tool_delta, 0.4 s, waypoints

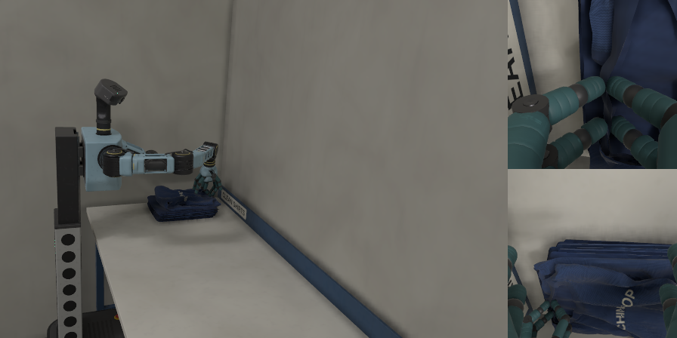R -174 740 2174, -2 98 20, -90 7 -42, 112, tips 18 -66 131, 19 66 131, -19 66 131, -19 -66 131. L -167 856 2430, 17 98 8, -90 18 -39, 0, tips 18 18 130, 19 2 129, -19 5 127, -19 22 130. Base. Camera 1750, 2 27 96, 100 -9 0

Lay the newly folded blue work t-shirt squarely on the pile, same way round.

R423563444492522500500t500500500r500500500 L499498501502500500500t500485494i500520487m500515489r500480493 B500500500
